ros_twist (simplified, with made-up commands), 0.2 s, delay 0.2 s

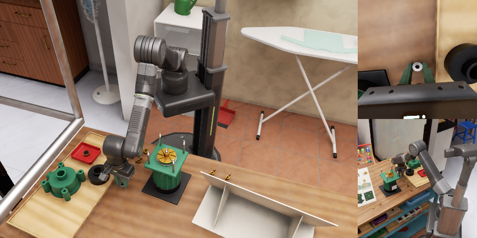R 478 456 20, 0 0 -100, 70 -71 0, 25. Base. Camera 552 1203 1037, -29 -68 -67, -92 38 2

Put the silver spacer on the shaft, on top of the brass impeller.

twist: {linear: {x: 0.000, y: 0.002, z: 0.224}, angular: {x: 0.00, y: 0.00, z: 0.00}}
gripper: {position: 0.000}
cmd_vel: {linear: {x: 0.000, y: 0.000}, angular: {z: 0.00}}
